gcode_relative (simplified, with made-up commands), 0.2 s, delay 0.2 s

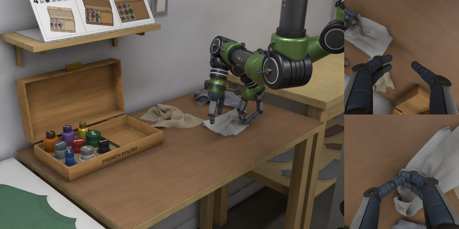R 433 -77 840, 5 10 -99, 47 88 11, 0, tips 0 -4 141, 12 5 143, -12 6 144. L 405 140 928, 19 -16 -97, -50 83 -23, 40, tips 0 29 146, 12 -28 147, -12 -28 147. Base. Camera -589 1169 1527, 71 -59 -39, -64 -77 1

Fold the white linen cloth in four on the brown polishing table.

T1 G91 G1 X-0.7 Y-2.8 Z5.7 A4.8 B-1.9 C-0.2 S0.0
T2 G91 G1 X6.9 Y-20.3 Z-14.0 A0.9 B2.1 C3.4 S40.2
